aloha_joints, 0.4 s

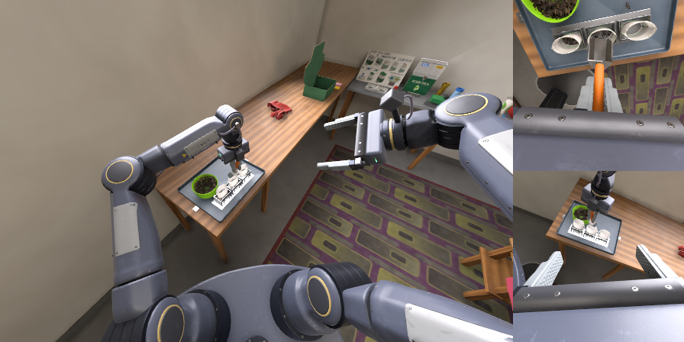R joints 1 -23 -13 106 27 70 84, 348 -230 434, 53 61 -59, 84 -43 33, 110. L joints 3 68 71 69 109 -100 91, 519 2 198, -3 -2 -100, 50 -87 0, 13. Torso joints 486. Base. Camera 49 10 719, 64 -12 -76, -17 -98 2
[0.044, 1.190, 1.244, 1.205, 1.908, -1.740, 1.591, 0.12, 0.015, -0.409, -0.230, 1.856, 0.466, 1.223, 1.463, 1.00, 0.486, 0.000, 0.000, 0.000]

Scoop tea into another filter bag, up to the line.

[0.190, 1.132, 1.302, 1.361, 1.906, -1.738, 1.318, 0.00, 0.015, -0.410, -0.230, 1.856, 0.466, 1.223, 1.463, 1.00, 0.486, 0.000, 0.000, 0.000]
